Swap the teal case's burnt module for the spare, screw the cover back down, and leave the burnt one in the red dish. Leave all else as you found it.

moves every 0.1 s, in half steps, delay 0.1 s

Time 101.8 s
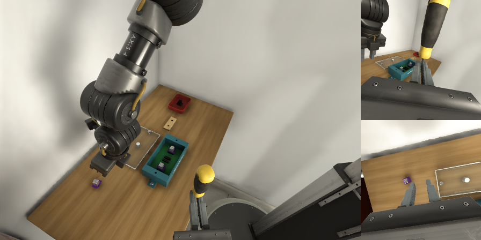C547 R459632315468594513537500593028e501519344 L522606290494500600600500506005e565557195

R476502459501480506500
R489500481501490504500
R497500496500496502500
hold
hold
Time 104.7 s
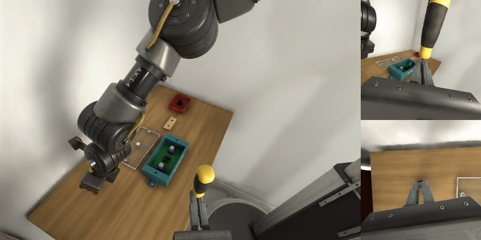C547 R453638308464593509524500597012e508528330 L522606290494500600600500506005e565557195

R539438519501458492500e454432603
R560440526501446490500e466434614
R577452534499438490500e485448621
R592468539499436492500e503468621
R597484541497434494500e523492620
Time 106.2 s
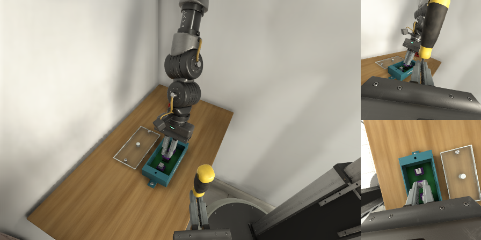C547 R505634331483593466411500545012e518519394 L522606290494500600600500506005e564557195

hold
hold
hold
hold
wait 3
R500504502
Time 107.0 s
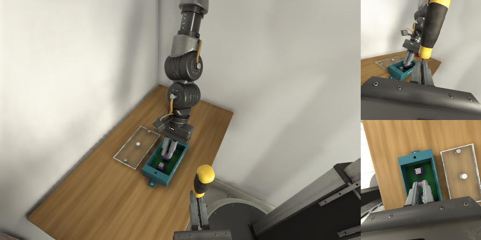C547 R505635331483593467411500545012e518520394 L522606290494500600600500506005e565557195

R500506502500498500500
R502508502
R500510500
R500510500
R500510500
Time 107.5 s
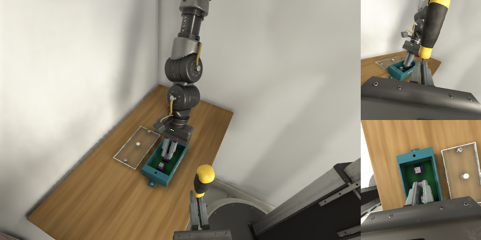C547 R505637331483593466410500544012e518521393 L522606290494500600600500506005e565557195

R500512500
R500514500
R500512500
hold
R500508500
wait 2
R500506500
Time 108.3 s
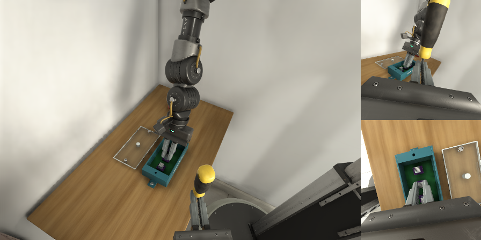C547 R505638331483593466410500544012e519522392 L522606290494500600600500506005e565557195

R500502500
R500498500
R500496500
hold
hold
R500496500500500500515
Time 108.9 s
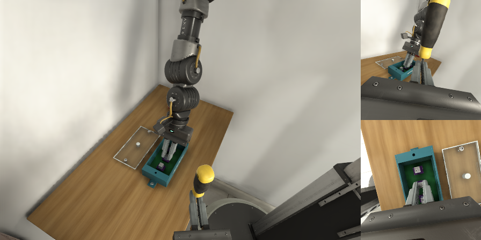C547 R505638331484593467410500544012e518522392 L522606290494500600600500506005e565557195

hold
hold
hold
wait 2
R500492500500502500500
R498482500500504500500
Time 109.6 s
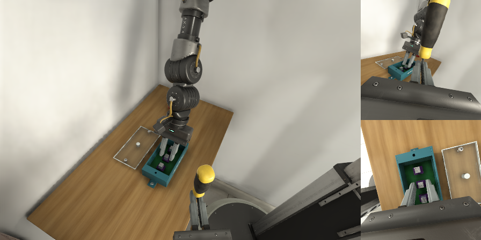C547 R505637331484593466410500544027e518522393 L522606290494500600600500506005e565557195

R487470508502520498500
R470464518503540495504
R448470532503566495500
R431482542504588497500
R426500547504596499497e499510490
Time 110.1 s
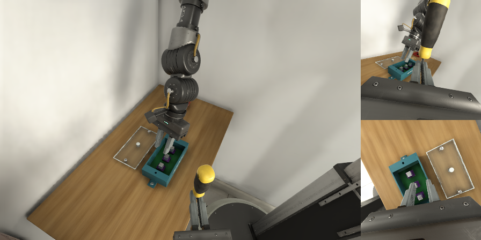C547 R498630335477594474427501569031e519518397 L522606290494500600600500506005e565557195

R426516545502592502500
R444520532499572504500
R467518521499548504500
R484510512501524504500
hold
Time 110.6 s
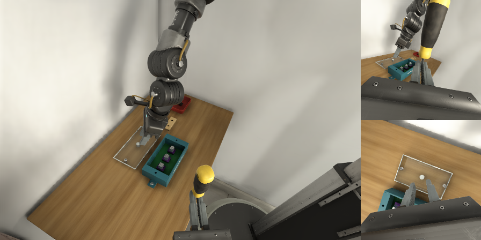C547 R482633345465594496490501600028e519523393 L522606290494500600600500506005e565557195

hold
hold
hold
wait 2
R498506498500500500503
R496514499
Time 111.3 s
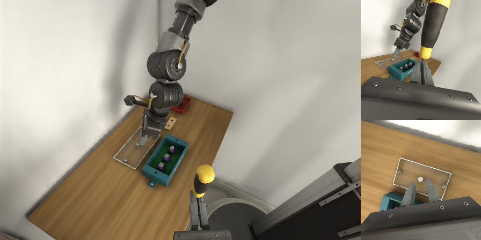C547 R481634346464593498494500600028e520523393 L522606290494500600600500506005e565557195

R492522499
R490526499500502498496
R492524497
R494520499
R496516501
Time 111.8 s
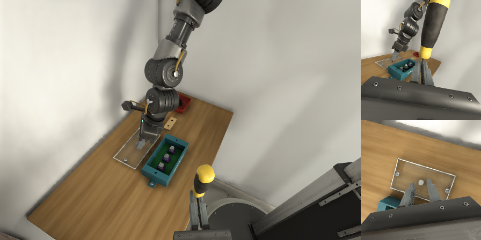C547 R479639345465594498495500600027e519527388 L522606290494500600600500506005e565557195

R496510501
R498506500
hold
hold
R500498498500500500474
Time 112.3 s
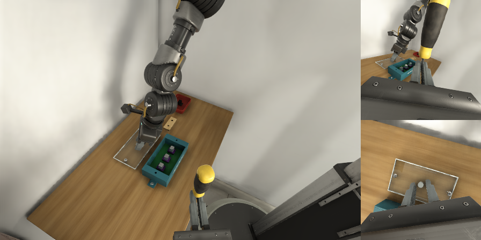C547 R478642345465594498495500600026e520528387 L522606290494500600600500506005e565557195

hold
hold
hold
hold
hold
hold
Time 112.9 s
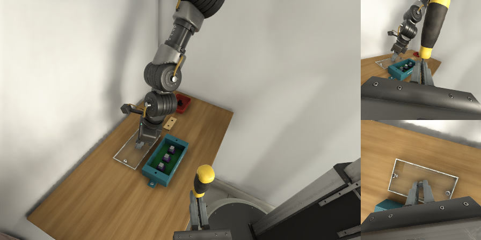C547 R478642345465594498495500600013e519528386 L522606290494500600600500506005e565557195

hold
R500492500
R500482500
R502464500
R506446499
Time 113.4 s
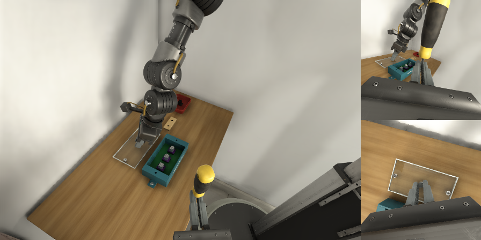C547 R478639345465594498495500600012e519527387 L522606290494500600600500506005e565557195

R515430494
R526422486
R545430475e495470523
R562450467500498500500e497486510
R575482459
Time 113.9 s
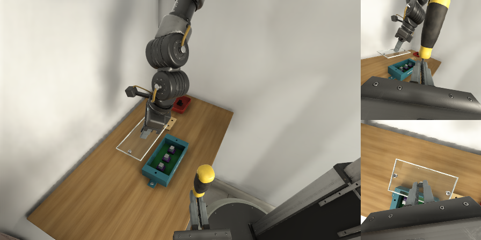C547 R486621341464593497494501600012e518518396 L522606290494500600600500506005e565557195

R581512458
R572536464
R553546472
R532540483
R517528492
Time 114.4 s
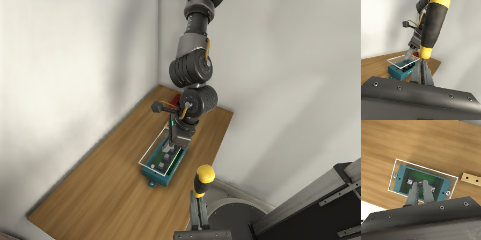C547 R504627332465594497494500600012e521526392 L522606290494501600600500506005e565557195

R506512497
hold
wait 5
R500502500
R502502500500500498500
R502504500499500494500
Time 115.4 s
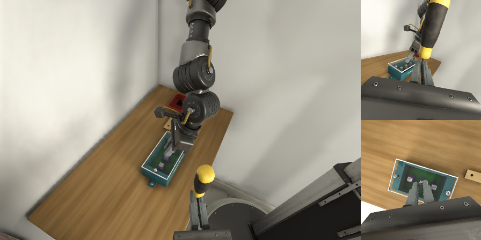C547 R505630332465594497494501600012e522528391 L522606290494500600600500506005e565557195

R502506500497500494500
R500506500497500496500
R500506502
R500506500
R500506500
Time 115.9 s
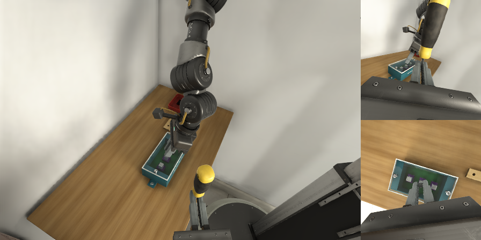C547 R505631332468595496494502600012e522528391 L522606290494500600600500506005e565557195

R498504500503500504500
R500504500505500507500
R502506502503500508500
hold
R500502500
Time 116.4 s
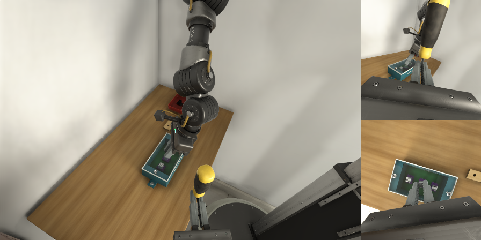C547 R505633332464593498494500600012e523530390 L522606290494500600600500506005e565557195

hold
hold
hold
R500504500500500500515
hold
hold
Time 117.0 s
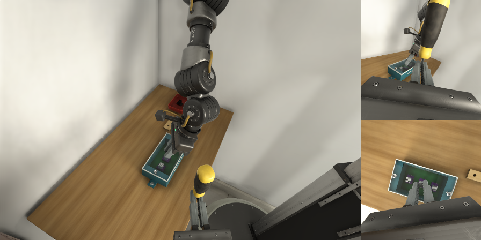C547 R505633332464593498494500600017e523530390 L522606290494500600600500506005e565557195

hold
R500500500
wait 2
R500492500 L498500502500498500500
R500484500502498500500 L497500505500496500500
R501470496506486497500 L495498509500492500500
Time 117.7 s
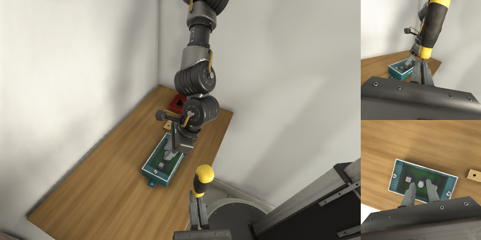C547 R505632332464593498493500600027e523530390 L521607290493501600600500507005e565557195

R503456492511470494500 L493498509500488500500
R502444486519446491500e457460482 L491498509500484500500
R505440477524426486513 L491500511500484500500
R506438469528414484500 L490500512500484502500
R505440465526410484500 L490500512500484500500
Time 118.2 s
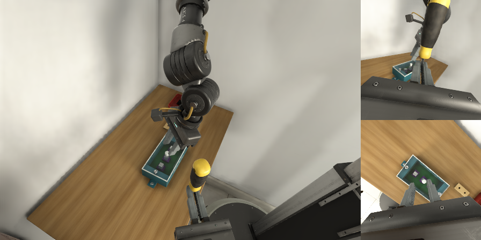C547 R506619328472596497450488586037e514521387 L519606293481501598598500519005e571560196

R505440461524406484500 L490498512500484500500
R509442460522404483500 L490498512500482500500
R508442458518404483500e451442436 L492498513500484500500
R508444458516404482512 L491498511502484500500
R508444456512406482500 L490498512502484500500
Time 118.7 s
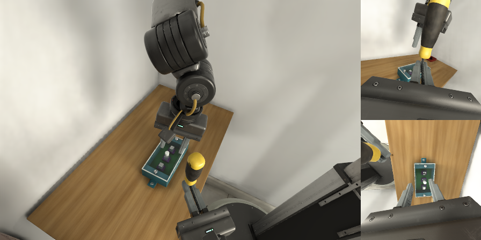C547 R508603317488599498401488513040e500508372 L516606297467501594594500533005e579563199

R507448461508416485500 L491500511500484500500
R504460471504436487500 L490500514500484500500
R504474483503456492500 L490500516500486500500
R503486492501478496500 L487500522498490500500
R502496498 L484498531500494500500
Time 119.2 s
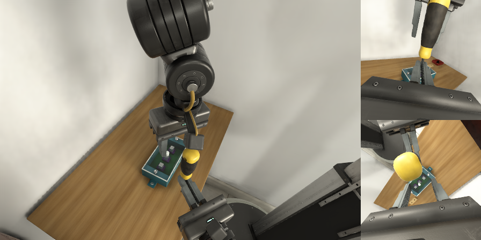C547 R509592309499600500412500453052e494497362 L514606300454500589589500546005e585565205

L480500533
L479500537
L479500537
L483498535
L488498526
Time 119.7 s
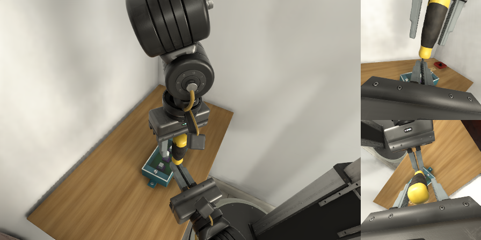C547 R509592309500600500412500453052e494496361 L508606310453500588588499547005e581565214

L492500515
L497500508
hold
hold
hold
R500500500500500500460
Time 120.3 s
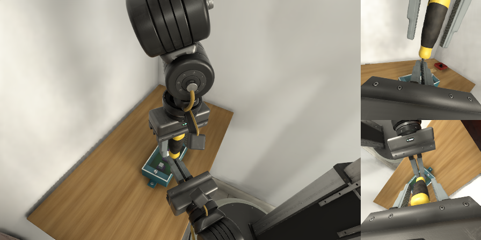C547 R509592309500600500412500453052e494496361 L507606313453500588588499547005e578564218

R500500500500500500460
R500500500500500500460
R500500500500500500466
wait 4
L500498500500500502523
hold
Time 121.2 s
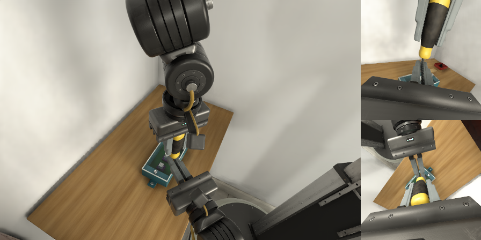C547 R509592309500600500412500453029e494496361 L507606313453500588588499547005e578564218

hold
hold
R502498500
hold
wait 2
L505500491
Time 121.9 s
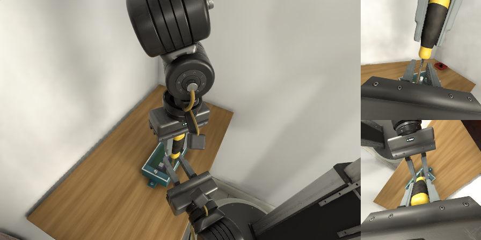C547 R509592309500600500412500453029e494496361 L507606313453500588588500547028e578564218

R498500500 L511500480
R492500503500506500500 L519500465
R483500506500514500500 L526500454
R463502513500528500500 L531500445
R450502519500538500500 L530500443500500500500
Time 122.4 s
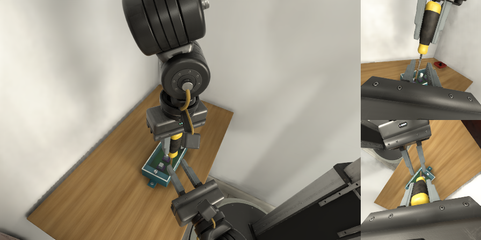C547 R507592310500600500410500457029e494496363 L510606306453500588588500547028e583565211

R454504519498538500500 L530500443
R468504515498528500500 L527498450
R483502508500514500500 L523500460
R494500501 L515500476
L507500489
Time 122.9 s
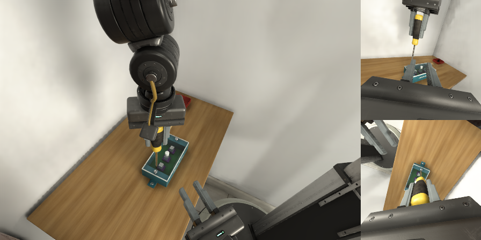C547 R497593314501600500401500483029e495496368 L518606292453500588588500547028e592565199

hold
hold
hold
L500498500
hold
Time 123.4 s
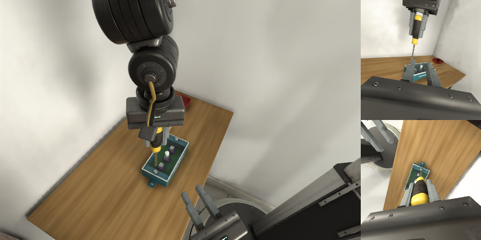C547 R497594314500600500402500483029e495496368 L519606291453500588588500547028e592565198

hold
hold
R500506502500502500500
R500514502
R500520502500502500500
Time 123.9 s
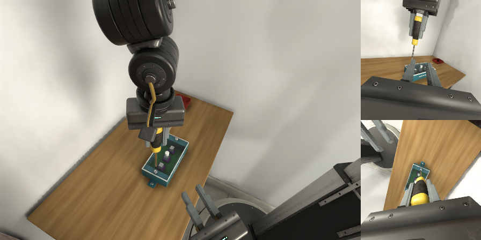C547 R497594314500600500401500483029e495496368 L519606291453500588588500547028e592565198

R500520502
R498518502500502502500
R498516500500508502500
R500510500500548500500
R498504500500590500500e505512505
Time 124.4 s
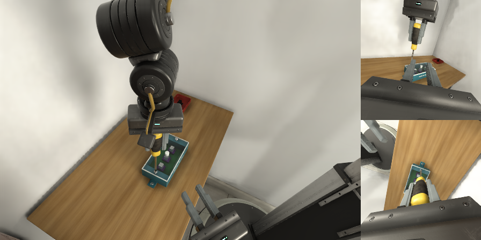C547 R497599314500600500400500491029e496500367 L519606291453500588588500547028e592565198

R498502502500610500500
R498502502500614500500 L500500500
R498502502500614500500
R499502504500616500500
R501502504500616500500e509516509
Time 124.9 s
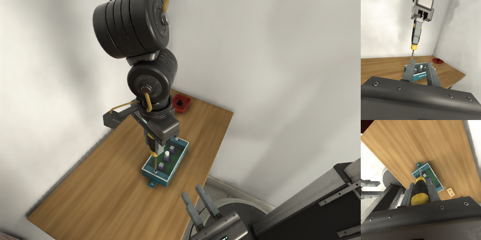C547 R496599315500600500441500581029e498504369 L519606291453500588588500547028e593565198

R501502504500614500500e501500504
R501502504500614500500
R503502504500614500500e503504504
R503502504500616500500e500496500
R502502502500616500500
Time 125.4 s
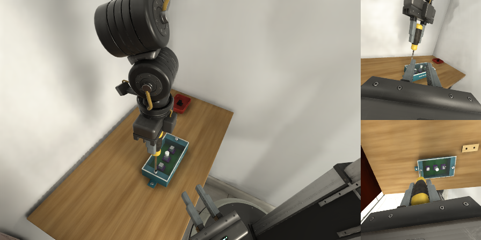C547 R496599316500600500543500590029e499506371 L519606291453500588588500547028e593565198

R502502502500614500500e500500498
R504502501500614500500e498498498
R504502499500614500500
R504502499500614500500e498498498
R502502500500612498500
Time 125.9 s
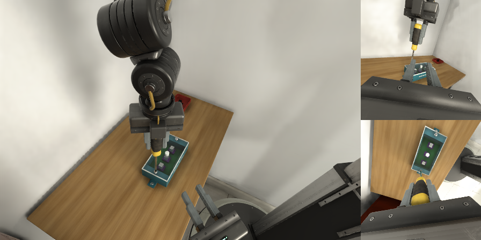C547 R497600316499600500600500505029e500507372 L519606291453500588588500547028e593565198

R502502498500612498500e497496496
R504502497500614500500e497496496
R504502497500616500500
R502502498500616500500
R500500498498604500500
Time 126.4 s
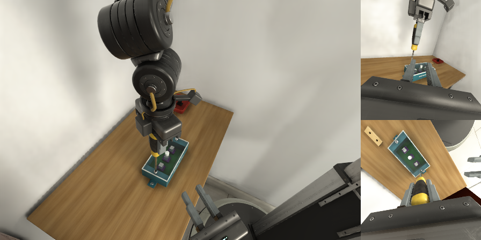C547 R498600315500600500553501415029e499507371 L519606291453500588588500547028e593565198

R500494500498548500500e498494502
R500486502500482500500e485466496
R500486502502428500500e483462492
R500494500500396500500e489474493
R498498502500382500500
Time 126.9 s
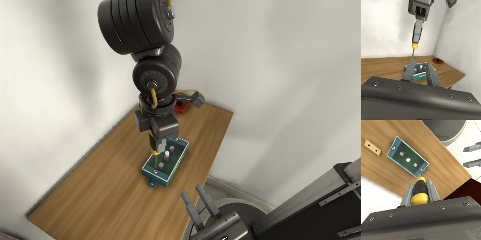C547 R498598316500600500554500416029e498504371 L519606291453500588588500547028e593565198

R499498504500380500500e491478493
R496500503500382500500
R496500503502382500500
R496498501502380500500
R498498498500380500500
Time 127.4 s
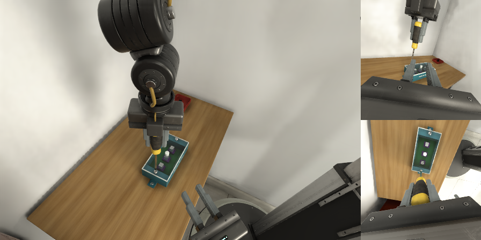C547 R497598316500600500599500511029e496499369 L519606291453500588588500547028e593565198

R498498498500380500500
R498500498500380500500
R498500498500380500500
R498500498500380500500e492478483
R499498496500380500500
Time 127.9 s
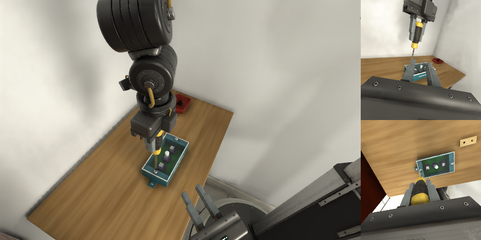C547 R496598316500600500533500594029e494494366 L519606291453500588588500547028e593565198

R499498496500382500500
R502500498500382500500e491474479
R500498498500382500500e496490488
R499498496500380500500
R502500498500380500500e501502504
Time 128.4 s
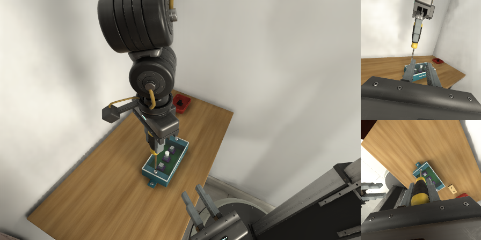C547 R496598315500600500430500572029e492489362 L519606291453500588588500547028e593565198

R504498497500380500500
R504500499500384500500e500500500
R502508498500400500500e502510500
R504516499500430500500e502514502
R500510500500504500500e505516503 Le497498494
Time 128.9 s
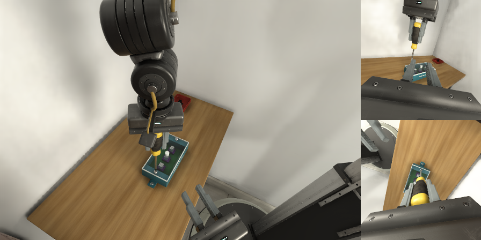C547 R497599314500600500402500478029e492489362 L519606291453500588588500547028e593565198

R498504500500578500500e506518513
R496502503500614500500
R498502502500620500500
R499502504500618500500
R499502504500620500500
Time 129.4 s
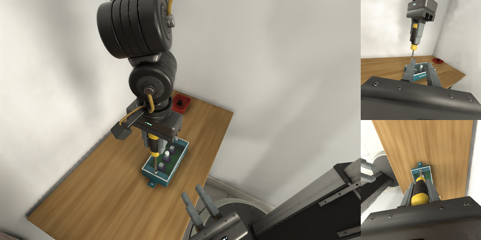C547 R496600315500600500415500553029e494495364 L519606291453500588588500547028e592565197

R501502504500622500500
R501502504500620500500e510522513
R501502504500620500500e508514511
R503502504500620500500e505510507
R503502504500620500500
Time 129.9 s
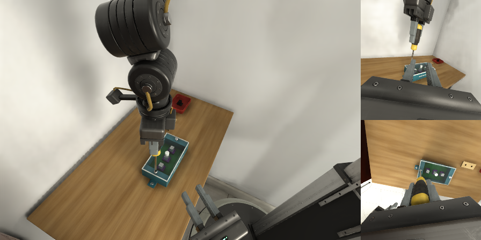C547 R496600316500600500511500599029e496500369 L519606291453500588588500547028e592565197

R503502504500620500500
R504502501500620500500
R504502501500620500500e509518507
R504502501500620500500
R504502499500620498500e505508503
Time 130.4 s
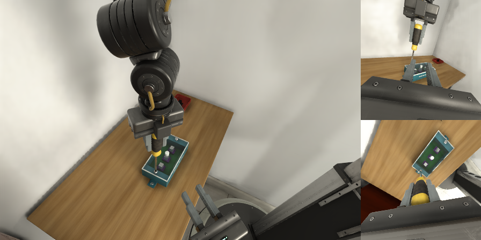C547 R497600316500600500594500534029e499505371 L519606291453500588588500547028e592565197

R504502499500620500500e500500500
R504502497500618500500e498498498
R502502498500618500500e497498496
R502502498500618500500
R502502498498620500500e506514503
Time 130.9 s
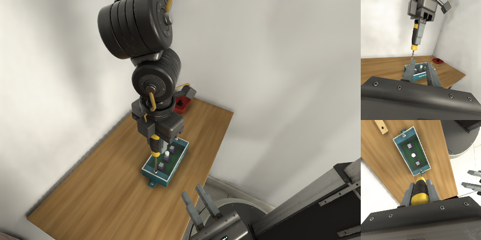C547 R498600316500600500571500430029e499506371 L519606291453500588588500547028e592565197

R502502498498612500500
R500502498500570500500
R500502500500524500500
R500502500
hold
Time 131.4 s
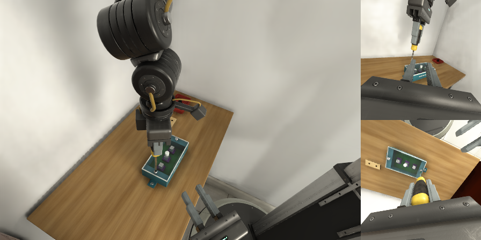C547 R498600315500600500514500401029e500509371 L519606291453500588588500547028e592565197

R500500500500496500500
R500494500500480500500e494486497
R500486500500456500500e483462492
R500486502502424500500e482462490
R500494502500396500500e489474493
